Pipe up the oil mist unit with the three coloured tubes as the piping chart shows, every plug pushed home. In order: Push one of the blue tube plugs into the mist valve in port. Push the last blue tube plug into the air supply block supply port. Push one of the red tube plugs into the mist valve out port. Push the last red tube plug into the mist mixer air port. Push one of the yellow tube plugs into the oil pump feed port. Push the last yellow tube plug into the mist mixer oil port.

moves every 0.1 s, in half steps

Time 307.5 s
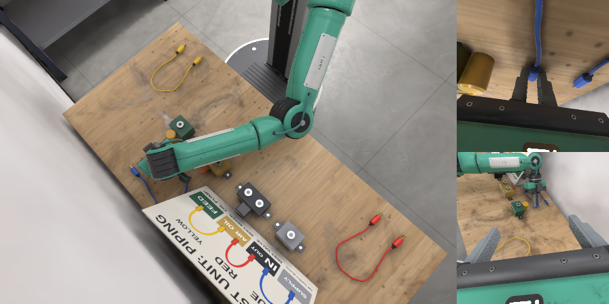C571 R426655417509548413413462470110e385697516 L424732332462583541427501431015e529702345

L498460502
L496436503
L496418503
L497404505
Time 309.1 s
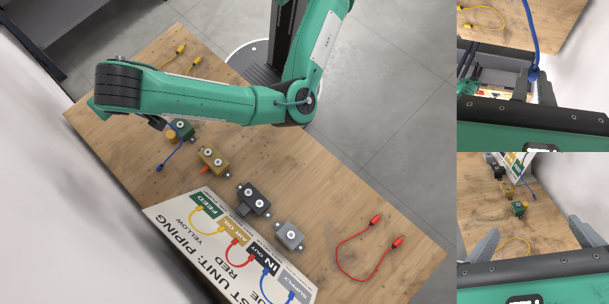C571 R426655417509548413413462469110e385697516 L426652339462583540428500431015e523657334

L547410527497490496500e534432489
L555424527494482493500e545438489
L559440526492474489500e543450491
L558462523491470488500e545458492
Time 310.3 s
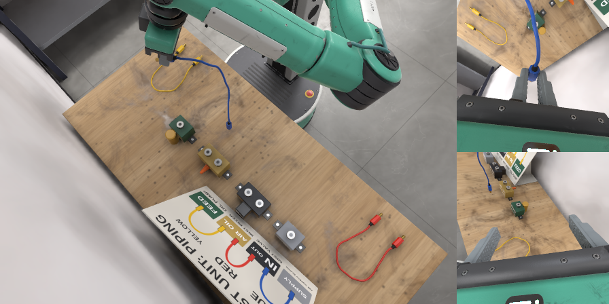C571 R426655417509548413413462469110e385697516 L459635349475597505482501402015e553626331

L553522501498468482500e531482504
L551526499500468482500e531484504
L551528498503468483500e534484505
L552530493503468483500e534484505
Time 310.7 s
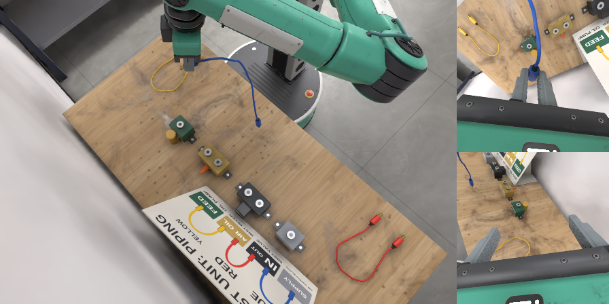C571 R426655417509548413413462469110e385697516 L470641349487599501507502400015e561622332

L551532491503468483500e534484507
L551536489503468483500e531494504
L549538490505468483500e524508499
L548538486506468482500e524514497
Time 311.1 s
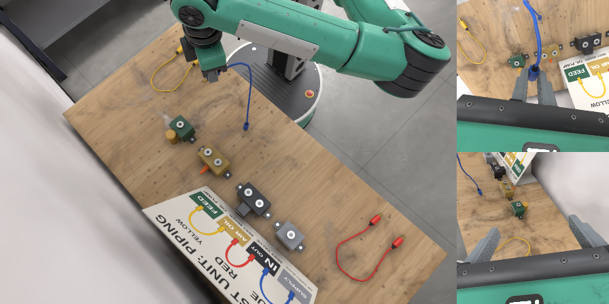C571 R426655417509548413413462469110e385697516 L481649346500600501532501405015e569621332

L548538484507470484500
L547540480507468484500
L544540478509468486500
L544542476511468485500
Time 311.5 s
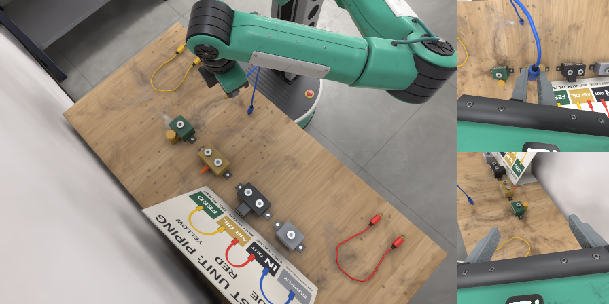C571 R426655417509548413413462469110e385697516 L489657342510599507551502414015e576626332

L542542475511468485500
L539542473510468488500
L539540471512468487500
L539540469512470489500
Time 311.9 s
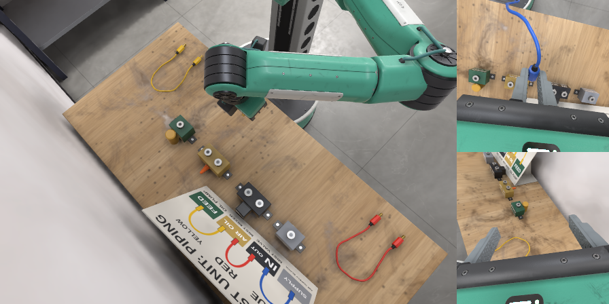C571 R426655417509548413413462469110e385697516 L499668335517596521573502432015e582632331

L536540468512470489500
L534540466514468489500
L529538465514468491500e515514501
L529538463515468493500
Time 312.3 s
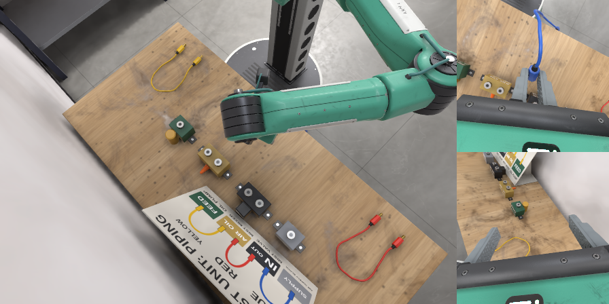C571 R426655417509549413413462469110e385697516 L506678327518592535587502451015e587637331

L527534462515468495500
L524536460515468495500
L522534461515468495500
L520532461516468497500
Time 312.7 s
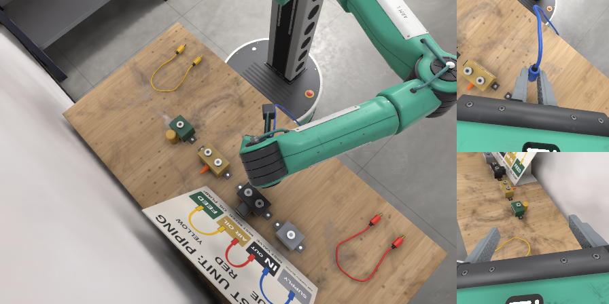C571 R427655417509549413413462469110e385697516 L511685319512587548596503471015e590641332

L518532461516468497500
L516532460516470499500
L512528461516470501500
L510526461516468501500
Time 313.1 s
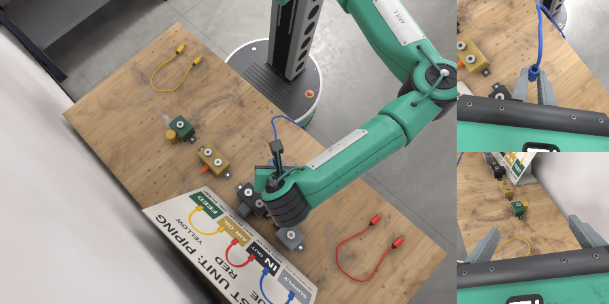C571 R427655417509549413413462469110e385697516 L515692309500579561600503495015e590645331

L508526461516468501500
L505524464517468503500
L501522465517468503500
L499520465515468505500
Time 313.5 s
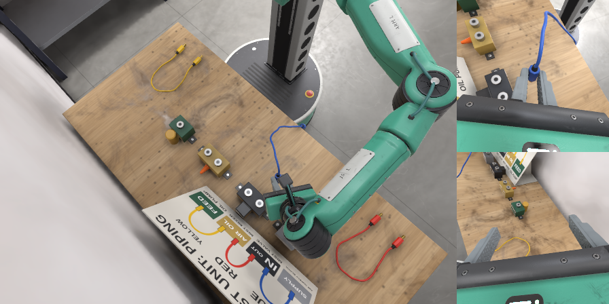C571 R427655417509549413413462469110e385697516 L516699299481569570597503523015e589649330

L497520466516468507500
L491520465516468507500
L484522464514470507500
L475524467511474506500
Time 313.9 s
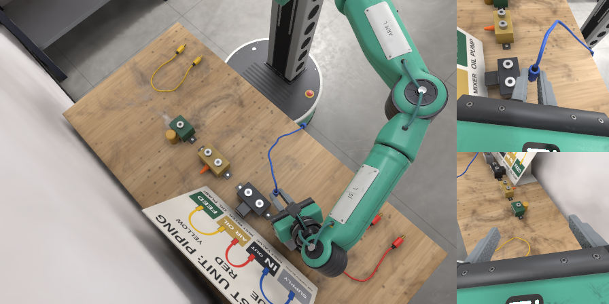C571 R427655417509549413413462470110e385697516 L514704291461559571589503546015e586654330

L466524473509480504500
L464516485
L471508498500498502500e464502493
L484502503
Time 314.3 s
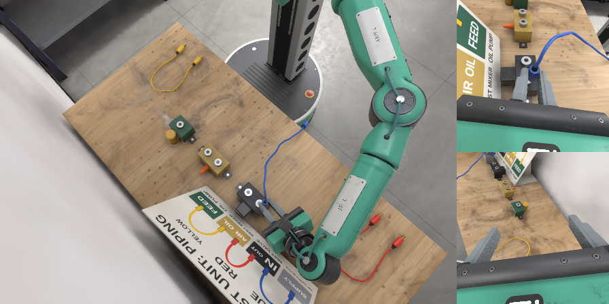C571 R426655417509549413413462469110e385697516 L508708286454555569584503554015e578657328

L495498503
hold
hold
hold
hold
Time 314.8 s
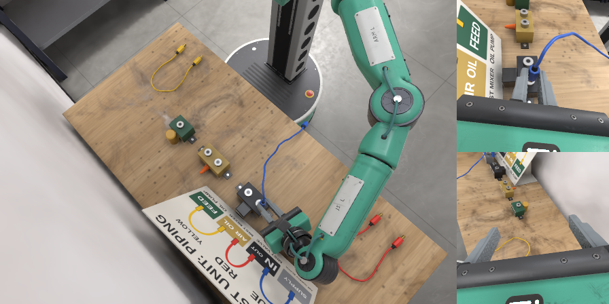C571 R427655417509549413413462469110e385697516 L507709286454555569584503554015e577657328

L499496506
hold
L499496504500498500500
L501496504
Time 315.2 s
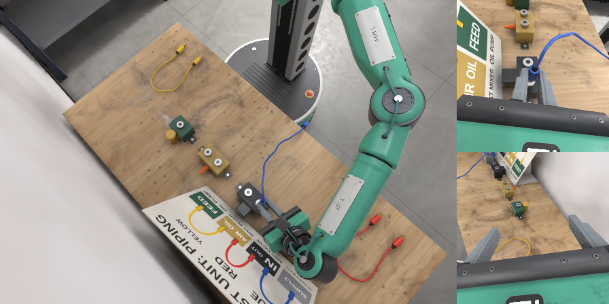C571 R427655417509549413413462469110e385697516 L506709287453555569584503554015e578657328

L501496504
hold
hold
hold
L495504507504500499500
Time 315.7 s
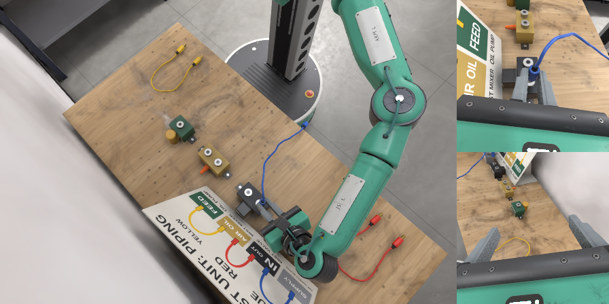C571 R427655417509549413413462469110e385697516 L506709287453555569584503554015e578657328

L492510510508498498500
L492514510506498499500
L495512507
L497510507
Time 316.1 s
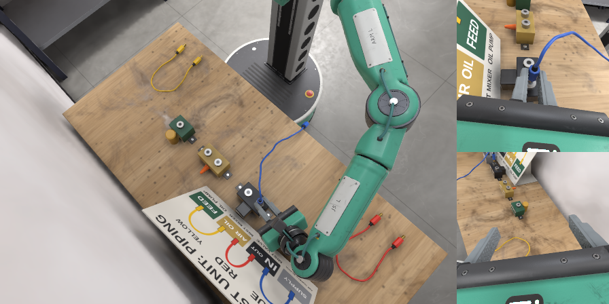C571 R426655417509549413413462469110e385697516 L505712288453553571583501555015e576659328

L499508504
L500510502
L500512502
L499514504
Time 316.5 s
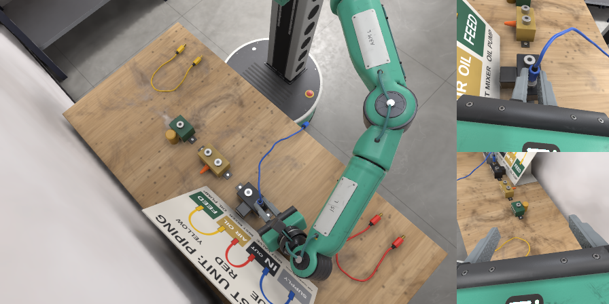C571 R427655417509549413413462469110e385697516 L505715288453553571583501555015e575660328

L499516504
L499518504
L499518504
L499518504
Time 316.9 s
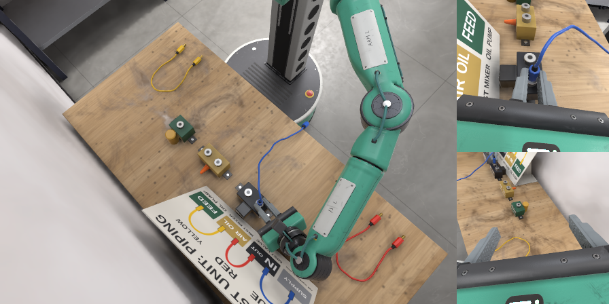C571 R427655417509548413413462470110e385697516 L505716288452552571583501555015e574662328

L499518504
L499512504
L499510504
L499506504
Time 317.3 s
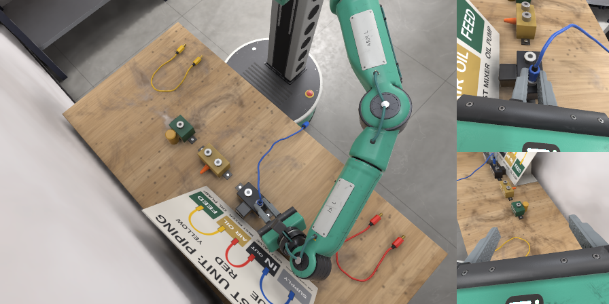C571 R427655417509548413413462470110e385697516 L505717288453552571583501555015e574662328

L499500504
L499498504
L499494504
hold
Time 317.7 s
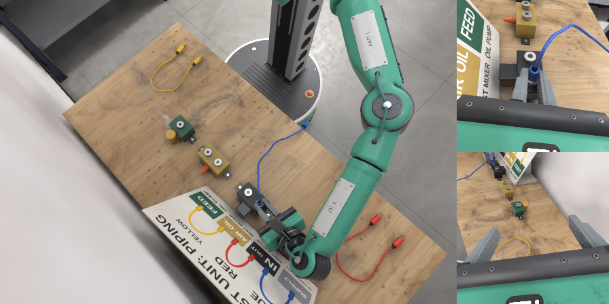C571 R427655417509549413413462469110e385697516 L505717288453553571584500555015e575661328

hold
L499494504500500500521
hold
hold
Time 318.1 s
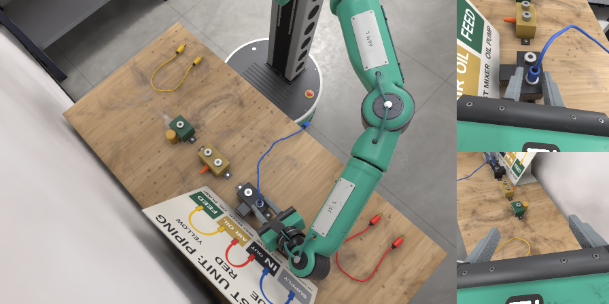C571 R427655417509549413413462470110e385697516 L505717288454553571584500555036e575661328

hold
L509500496
L522502487
L542508493500498498500
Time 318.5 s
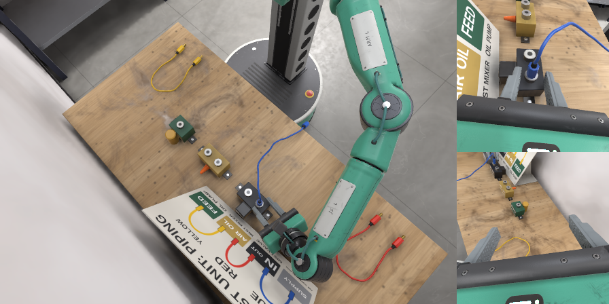C571 R427655417509549413413462470110e385697516 L506717287453553571584500555036e574662328

L559516510499492494500
L569520526498484488500
L566518539494476483500
L559518549494472479500
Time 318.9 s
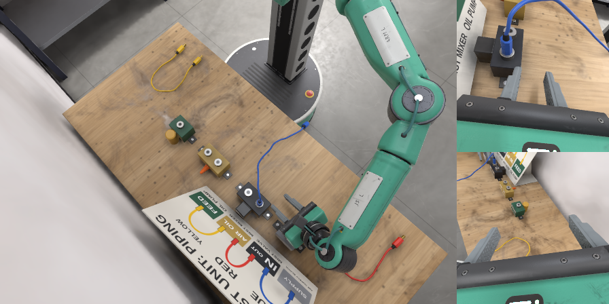C571 R427655417509549413413462469110e385697516 L520722290450559564576495564036e593659332

L555516556497472478500
L554514562499472478500
L553512567499470478500
L551510569501470477500
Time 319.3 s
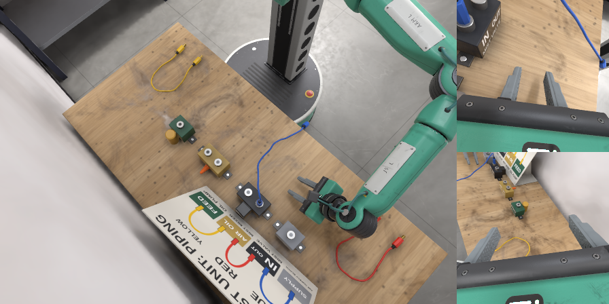C571 R426655417509549413413462469110e385697516 L531725301449567553561485578036e617656343

L550508571501472477500
L546504572503474477500
L543498571505474476500
L539496569508472478500e553500556
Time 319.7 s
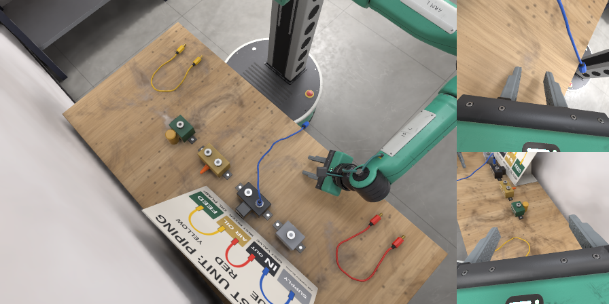C571 R427655417509549413413462469110e385697516 L543727319452577543536473589036e633655357

L535492568510472478500e547504558
L530488565512474479500
L525484562514474479500
L521482559516474478500
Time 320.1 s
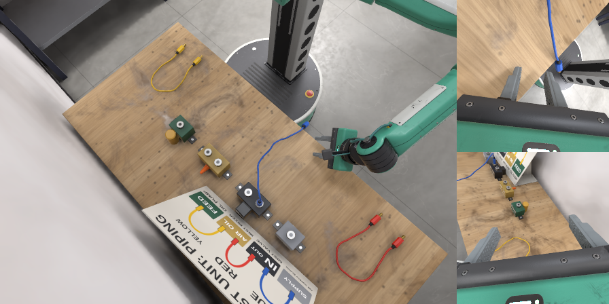C571 R427655417509549413413462469110e385697516 L549726331455581539515463592036e643655369

L515478552516474480500
L510476547517474482500
L505474542519474484500
L498476537519476486500e508500509
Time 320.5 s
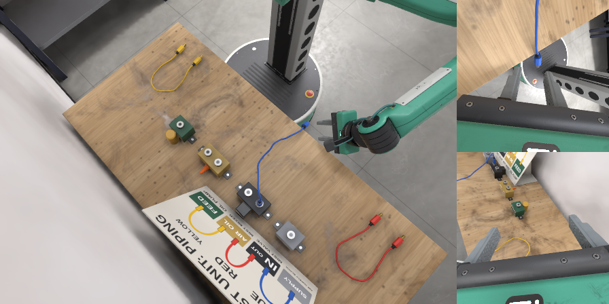C571 R427655417509549413413462469110e385697516 L552720343460582541487450586036e647653375

L492480532516480488500e503504504
L489488527513488493500
L485498526507494496500
L486504519
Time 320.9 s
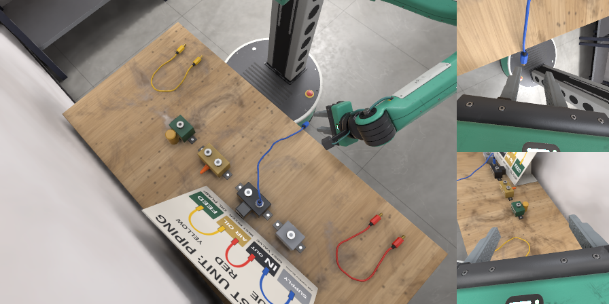C571 R427655417509549413413462469110e385697516 L550718348460580545475444579036e647653375

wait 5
L500498502
hold
L500498502
hold
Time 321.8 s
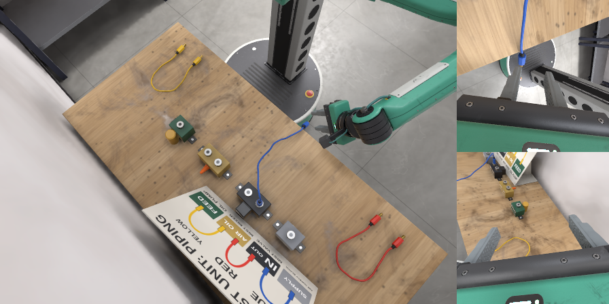C571 R427655417509549413413462469110e385697516 L549719349460580545474444579036e647653375

hold
L497512505498498498500
L496526509
L494536511497498496500
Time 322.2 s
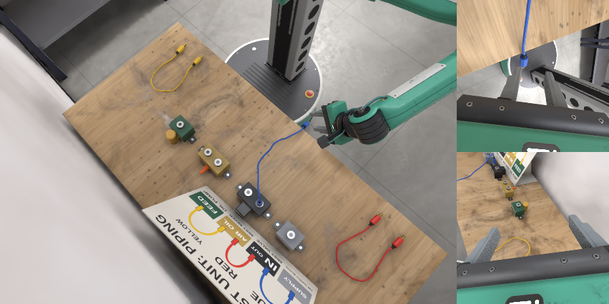C571 R427655417509549413413462469110e385697516 L549722350461581544473444579036e646653374

L494544509497496496500
L494548511497496496500
L494546511497496496500e493504485
L491538514
